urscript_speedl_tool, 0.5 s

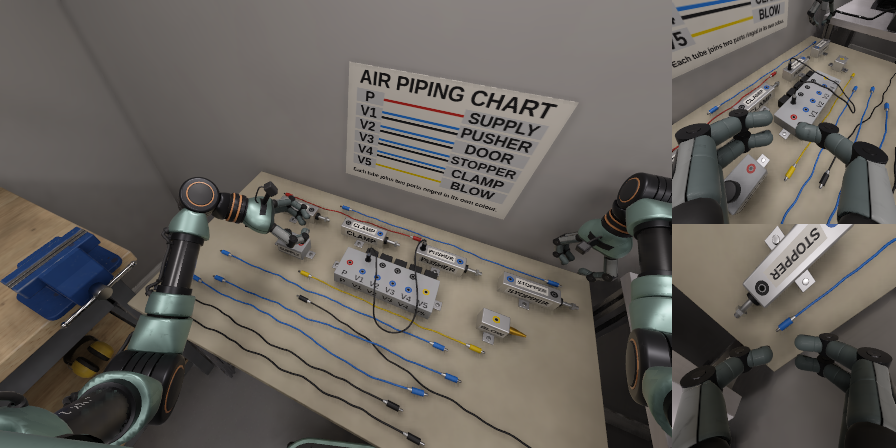R 565 591 380, 0 100 0, -45 0 89, 21, tips 0 -20 130, 12 18 131, -12 18 131. L -64 503 436, 85 50 14, 17 0 -99, 22, tips 0 20 129, 12 -19 131, -12 -19 131. Base. Camera 675, 0 75 66, 100 0 0

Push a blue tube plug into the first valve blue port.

speedl(in_tool([0.007, 0.014, 0.065, 0.01, 0.01, 0.99]), a=5) # right
rq_move(213) # right
set_thumb([0.000, 0.000, 0.000]) # right
set_index([0.000, 0.000, 0.000]) # right
set_middle([0.000, 0.000, 0.000]) # right
speedl(in_tool([0.000, 0.000, 0.000, 0.00, 0.00, 0.00]), a=5) # left
rq_move(211) # left
set_thumb([0.000, 0.000, 0.000]) # left
set_index([0.000, 0.000, 0.000]) # left
set_middle([0.000, 0.000, 0.000]) # left
set_base([0.000, 0.000, 0.000])
